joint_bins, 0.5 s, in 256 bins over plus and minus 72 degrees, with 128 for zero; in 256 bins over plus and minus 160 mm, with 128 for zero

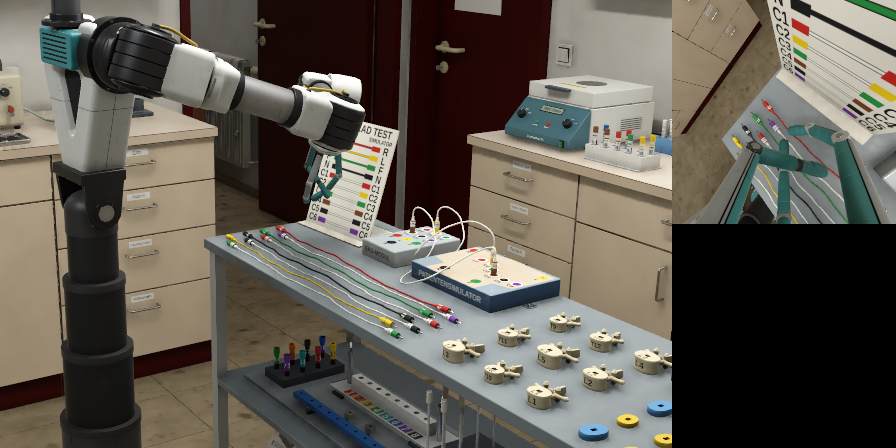R joints 69 16 -78 83 81 -71 145, 620 116 112, -1 42 -91, 13 -90 -41, 40, tips 0 53 154, 11 7 199, -12 7 200. Torso joints 485. Base. Camera -838 -1829 763, 60 75 -28, 79 -62 2

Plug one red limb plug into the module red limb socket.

118 121 125 121 119 144 139 58 128 128 128 128 128 128 128 128 128 128 128 128 128
